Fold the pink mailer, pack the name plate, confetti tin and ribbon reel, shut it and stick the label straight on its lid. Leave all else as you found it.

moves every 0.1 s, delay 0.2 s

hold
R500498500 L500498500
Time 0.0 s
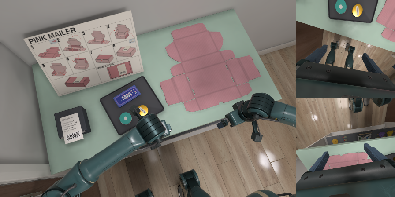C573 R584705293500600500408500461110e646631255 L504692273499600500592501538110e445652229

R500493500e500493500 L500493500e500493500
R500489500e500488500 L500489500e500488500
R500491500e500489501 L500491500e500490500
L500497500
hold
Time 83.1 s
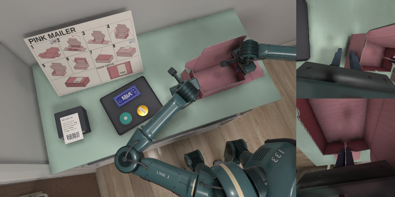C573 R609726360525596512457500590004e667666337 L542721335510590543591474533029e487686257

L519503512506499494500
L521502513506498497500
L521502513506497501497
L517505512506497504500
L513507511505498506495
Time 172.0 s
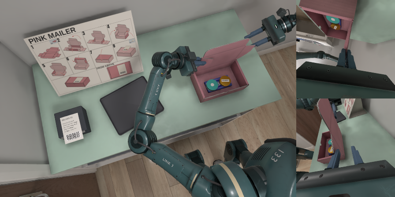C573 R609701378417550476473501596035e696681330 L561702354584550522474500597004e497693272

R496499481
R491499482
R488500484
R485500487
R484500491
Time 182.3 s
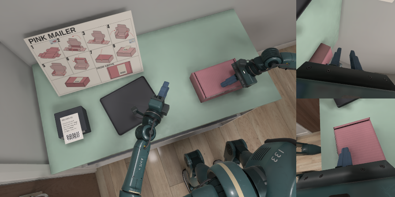C573 R584721336439576479467499594000e691677333 L518701330534513593491402517028e487688205

R502493501 L456495514506480505500
R502489501 L464496511505484504500
R501489501 L465496510505484504500
R508486502 L472497507503487503500
R524479505 L486499503501494502500
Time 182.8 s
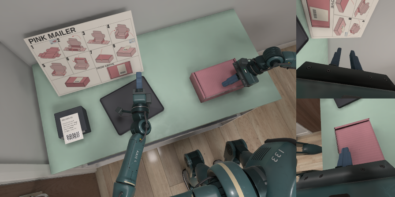C573 R585718336439576479467500594000e691676332 L492698339493503600498400503028e483678212

R537473508
R541471508
R533476506
R517488503
R504497501
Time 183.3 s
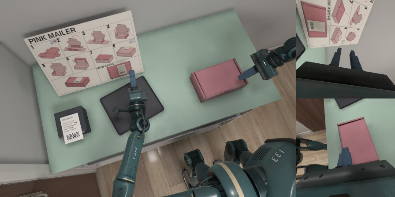C573 R600705340438576480467499595000e703672328 L486698341485500599500400501028e482680214

hold
hold
B499501503
R500500500500500499500 B495506511
B488514524
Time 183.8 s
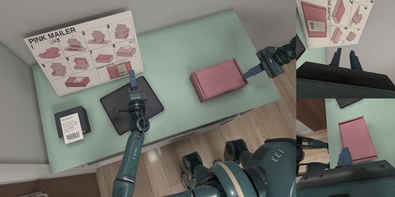C573 R602704340439576479467499594000e706671327 L486698341485500599500400501028e482680214

B481521537
R499499498500500500500 B476526548
B472530555
B470532559
B471531558
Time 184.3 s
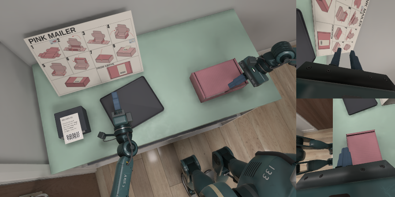C573 R582704327442576471456500590000e690671326 L467698313473501596500400501028e479680191

L500500500 B474528553
B477524546
B482519535
B489512523
hold
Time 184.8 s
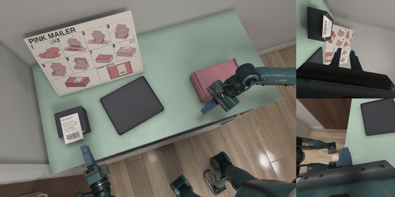C573 R554704300449576461439500579000e659671321 L444698264455500589500400501028e480680146

L500500502500499500500
hold
hold
R499500499
hold
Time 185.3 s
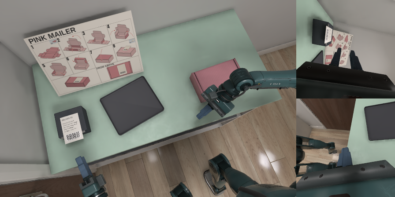C573 R551704296450576459437500578000e653671319 L442698258452500588500400500028e481681137

hold
hold
L492518508e502527508
L485537517e504549518
L482545523e505552526
L483542523e508548529
